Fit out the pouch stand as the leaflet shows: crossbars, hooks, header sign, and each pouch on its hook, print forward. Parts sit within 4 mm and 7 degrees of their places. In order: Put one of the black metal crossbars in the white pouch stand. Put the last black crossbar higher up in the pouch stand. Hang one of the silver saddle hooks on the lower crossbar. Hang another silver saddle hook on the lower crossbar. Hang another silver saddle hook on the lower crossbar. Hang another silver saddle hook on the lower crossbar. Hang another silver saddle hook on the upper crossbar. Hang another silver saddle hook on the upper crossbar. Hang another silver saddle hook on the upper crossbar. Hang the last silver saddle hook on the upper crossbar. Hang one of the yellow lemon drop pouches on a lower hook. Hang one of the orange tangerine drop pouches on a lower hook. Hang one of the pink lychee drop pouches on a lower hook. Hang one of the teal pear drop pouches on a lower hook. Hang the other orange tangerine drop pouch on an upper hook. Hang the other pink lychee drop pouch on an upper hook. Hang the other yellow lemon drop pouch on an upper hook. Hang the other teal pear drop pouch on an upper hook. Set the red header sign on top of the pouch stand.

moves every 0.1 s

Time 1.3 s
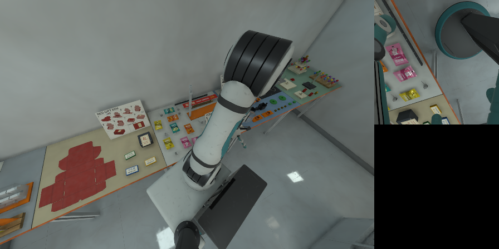C555 R566683349499600499418498442152t500416647i612463629m549568647r451568647l388463630e534533308

R474513533498530504500t500510500m494492500r506492500
R470515538498534504500t500508500m494492500r506492500
R469516540499536504500t500506500m494492500r506492500
R473514534499532503500t500505500m494491500r506491500
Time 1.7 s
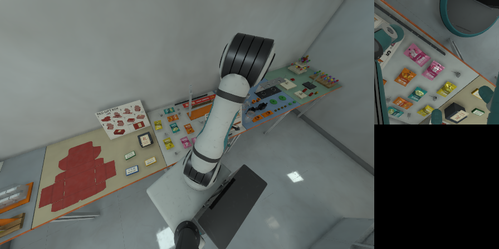C555 R554690365493600498401493489128t500427647i612463629m542558647r458558647l388463629e535538320

R479510525499524502500t500506500m494491500r506491500
R487505515500514501500t500507500m494491500r506491500
R494502505500506501500t500508500m493491500r507491500
Rt500508500m493491500r507491500
